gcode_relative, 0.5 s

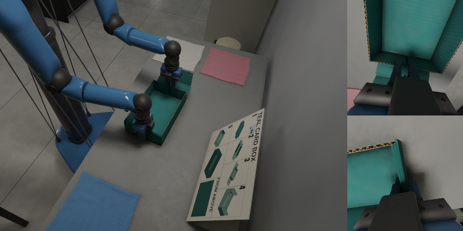R 463 -154 26, 0 -1 -100, -7 -100 1, 21. L 487 130 81, 2 0 -100, -100 7 -2, 20. Base. Camera 721 -658 934, -15 58 -80, 94 33 6

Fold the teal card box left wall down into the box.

T1 G91 G1 X-0.2 Y-1.2 Z-4.3 A0.2 B0.0 C0.0 S0.0
T2 G91 G1 X0.0 Y0.0 Z0.0 A0.0 B0.0 C0.0 S20.5
